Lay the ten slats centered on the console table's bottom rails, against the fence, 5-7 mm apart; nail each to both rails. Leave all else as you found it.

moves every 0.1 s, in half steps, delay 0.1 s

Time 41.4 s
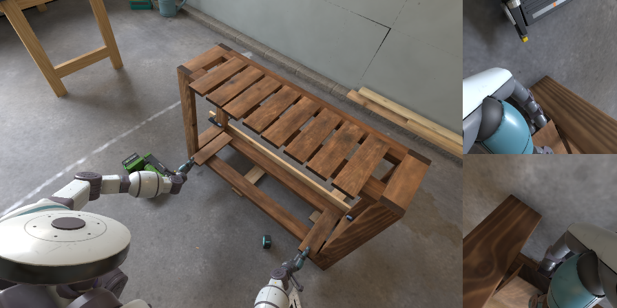C553 R621855362564475572520597516014t521541653i530576654m506575654e527779243 L451848496549492587525406477030t521467653i529416655m506417654e347771401

L524500524
L524500524m500499500
L516500520
L509498509
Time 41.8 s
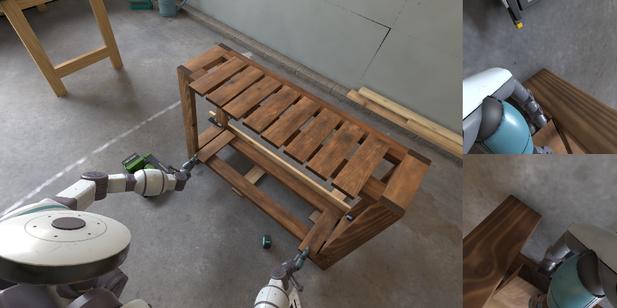C553 R621855362564475572520597516014t521541653i530576654m506575654e527779243 L455848502549492587525406477030t521467653i529416655m506417654e354772402

hold
Lm500499501
hold
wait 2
L500502498
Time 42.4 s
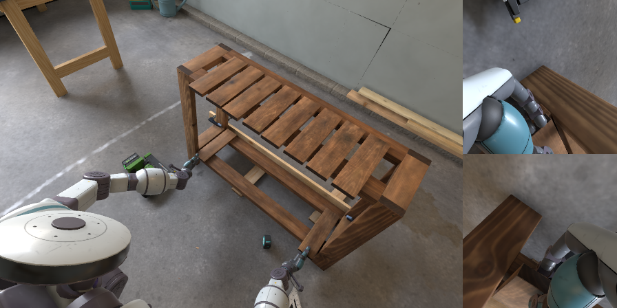C553 R621855362564475572520597516014t521541653i530576654m506575654e527779243 L457848503549492587525406477031t521467653i529416655m506416655e355772402

hold
Lm500501499
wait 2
L496498498
L497498494
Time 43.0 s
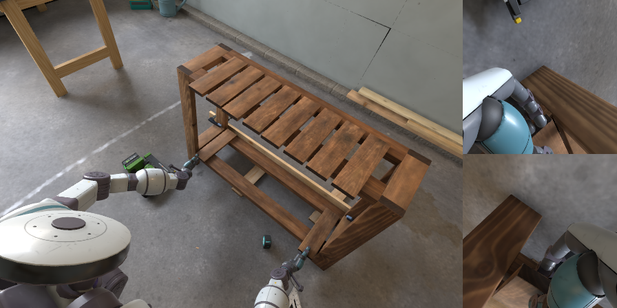C553 R621855362564475572520597516014t521541653i530576654m506575654e527779243 L457848503549492587525406477030t521467653i529416655m506417654e355772402

L501498492496500496500
L507498493495500493500
L506498499496500496500
L508500503
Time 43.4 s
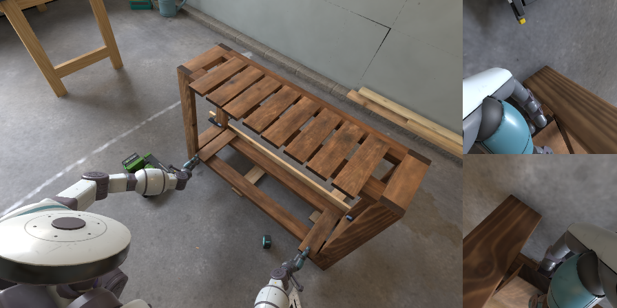C553 R621855362564475572520597516014t521541653i530576654m506575654e527779243 L457848502549493587524405479030t521467653i529416655m506417654e354772402

L511500509
L513500513
hold
Lm500499501
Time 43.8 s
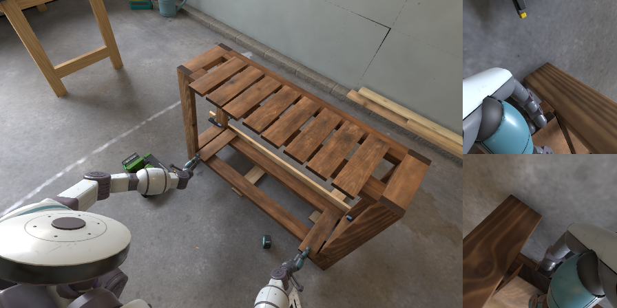C553 R621855362564475572520597516014t521541653i530576654m506575654e527779243 L459848503549493587522405480030t521467653i529416655m506417654e357772402

L500500500
hold
hold
L505500507
L511500511
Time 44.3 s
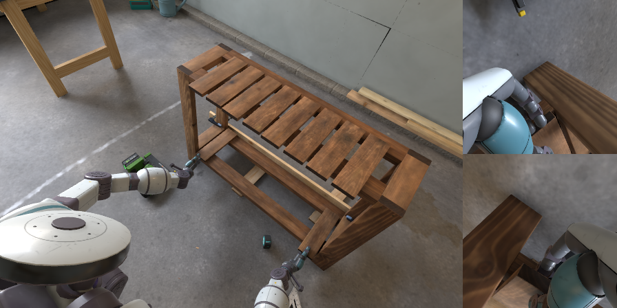C553 R621855362564475572520597516014t521541653i530576654m506575654e527779243 L459848504549493587522405480030t521467653i529416655m506417655e357772402

L511500509
L508500505
L504498504
L502498504500500498500
hold
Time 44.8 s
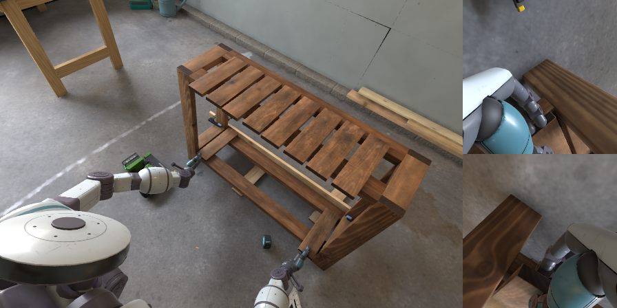C553 R621855362564475572520597516014t521541653i530576654m506575654e527779243 L461848505549493587523405480030t521467653i529416655m506418654e360772402

Lm499498501
R500498500500500500500t500522493i500490497m500492497 L504496504500500500500m499497501
Rt500507498i500497499m500497499
Rt500499500i500501500m500501500
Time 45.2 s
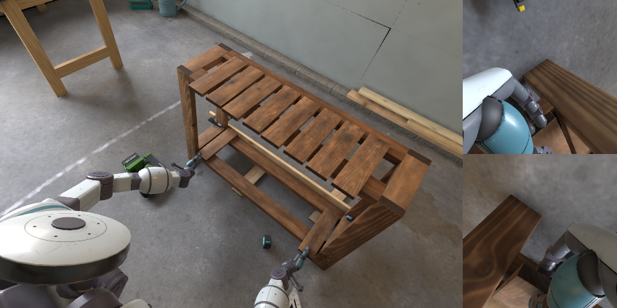C553 R621855362564475572519597516014t521541653i530576654m506575654e527778243 L461848505549494587522404480030t521467653i529416655m506418654e359772402

Lm500497502
Ri500501500m500501500
Rt500499500 Lm500496502
Rt500497500i500502500m500503500
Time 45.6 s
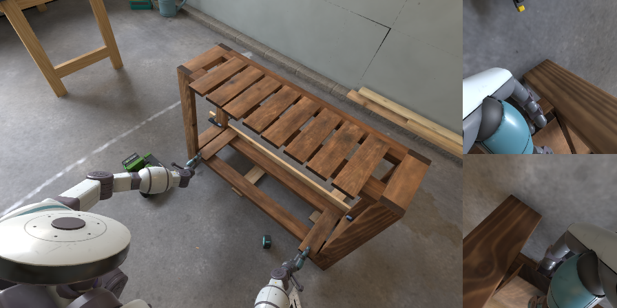C553 R621855362564475572520597516018t521539653i530578654m506577654e527778243 L461848505549494587522404481030t521467653i529416655m506418654e359771402

Rt500493500i500506500m500506500
Rt500495500i500507500m500507500
Ri500504500m500504500 Lm500496502
Ri500500501m500501500
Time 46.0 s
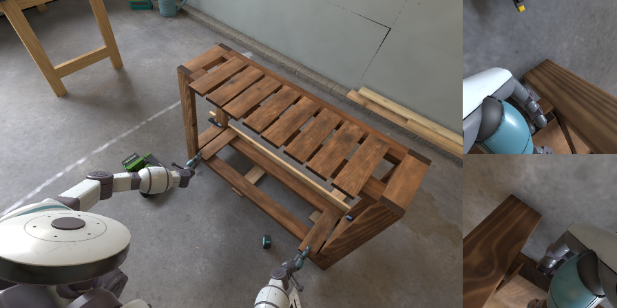C553 R621854362564475572520597516029t521533653i530583654m506583654e527779243 L461848505549494587522404481030t521467653i529416655m506417654e359771403

Ri500498500m500499500 Lm500495502
hold
Lm499495503
R496500498
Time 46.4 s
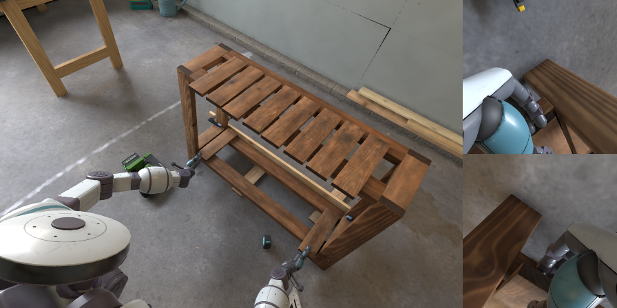C553 R621854362564475572520597516030t521533653i530583655m506583654e527779243 L461848505549494587522404481030t521467653i529416655m506417654e359771403

R480500478
R464500458 L504498504
R453500443
R449496445500500500500 Lm500494502
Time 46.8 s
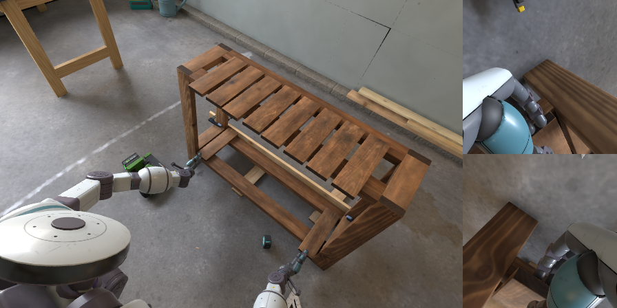C553 R616854356565475572519597516030t521533653i530583655m506583654e527778237 L461848505549494587522404481030t521467653i529416655m506418654e359771403

R468490463492506497500
R491482487482512494500
R502476500475518493500
R502474498471520493500
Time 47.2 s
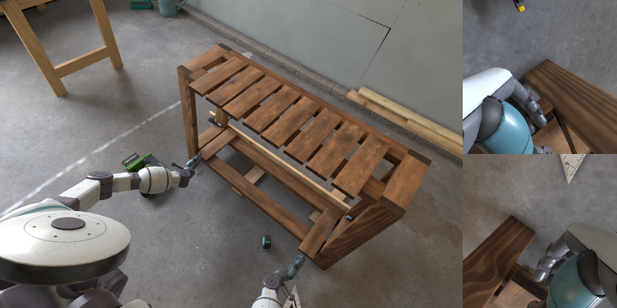C553 R611852349569480570522597506030t521533653i530583655m506583654e529775226 L461848505549494587522404481030t521467653i529416655m506417654e359771403

R502472498471520493500 Lm500494503
R504474500470522495500
R502480500476518496500
R502490502488510497500
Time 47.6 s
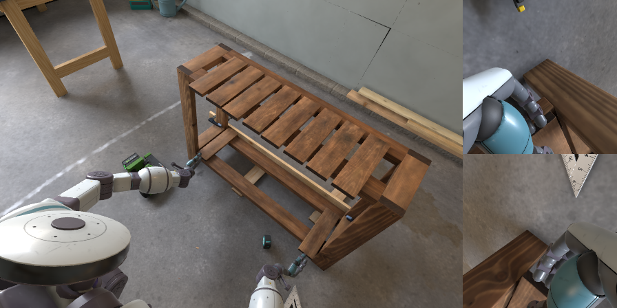C553 R611847348578492562525595481030t521533653i530583655m506583654e534770230 L461848505549494587522404481030t521467653i529416655m506417654e359771403

hold
R502500502500500500500 Lm499493502
hold
hold
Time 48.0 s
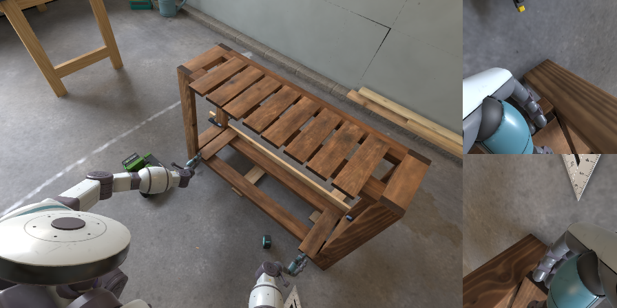C553 R611847348579493561526594478030t521533653i530583655m506583654e535769232 L461848505549494587522404481030t521467653i529416655m506417654e359771403

hold
hold
R502502502 Lm500493503
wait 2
R500502500
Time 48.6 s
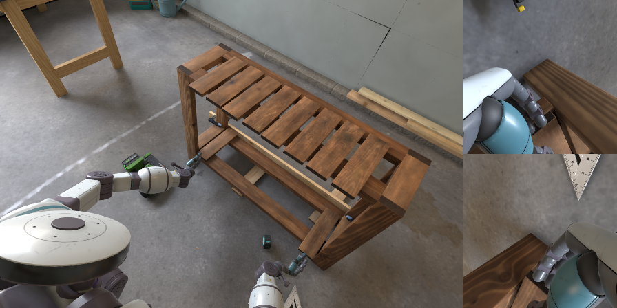C553 R612847348579493561526594478030t521533653i530583655m506583654e535769232 L461848505549494587522404481030t521467653i529416655m506417654e359771403

hold
R500502502502500502500
R497504514509500511500 Lm499493503
R493506525514500518500
R498502524511500513500 L504500504
R505502515
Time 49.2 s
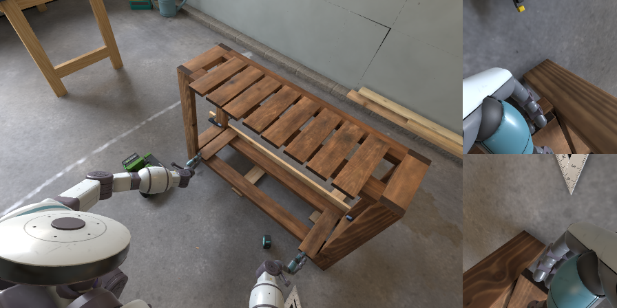C553 R611848351579495560519597483030t521533653i530583655m506583654e535770233 L461848505549494587522404481030t521467653i529416655m506417654e359771403

R513502513
R518502520500500500500
R520498524 Lm500493503
R520500524
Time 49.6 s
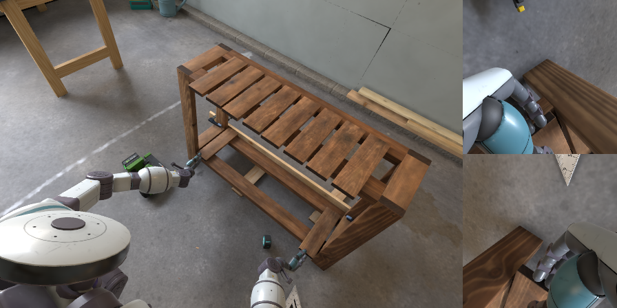C553 R613848355580495560517597485030t521533653i530583655m506583654e535770236 L461848505549494587522404481030t521467653i529416655m506417654e359771403

R522500522m500501501
R520500522
R511500515
hold
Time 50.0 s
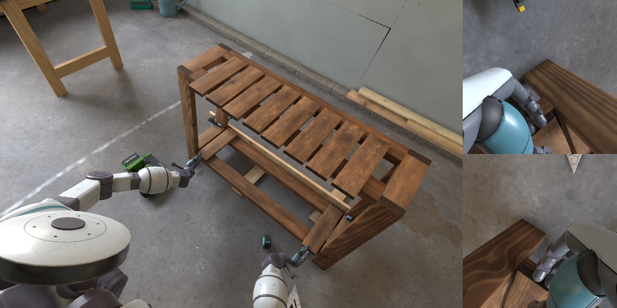C553 R617848360580495560517597485030t521533653i530583655m506583655e535770242 L461848505549494587522404481030t521467653i529416655m506417654e359771403

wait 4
R500502498 Lm499492503
hold
hold
hold
R506500505 Lm500492503
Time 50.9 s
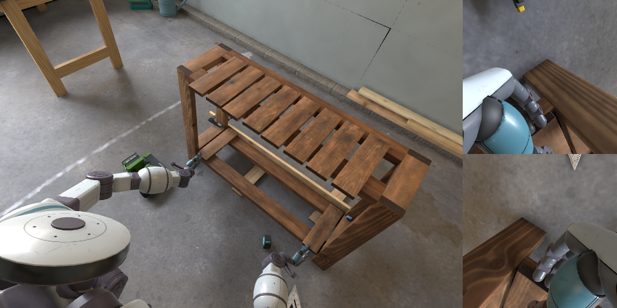C553 R618848360580495560517597485030t521533653i530583655m506584655e535770243 L461848505549494587522404481030t521467653i529416655m506417655e359771402

R509498509
R509498513
R509500513m500499499
hold
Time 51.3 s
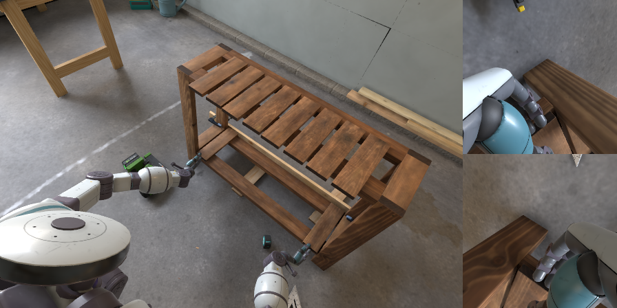C553 R619848362580495560517597485030t521533653i530583655m506584655e535770245 L461848505549494587522404481030t521467653i529416655m506417655e359771403

R504500502
hold
hold
R498500498498500498500
R497500494
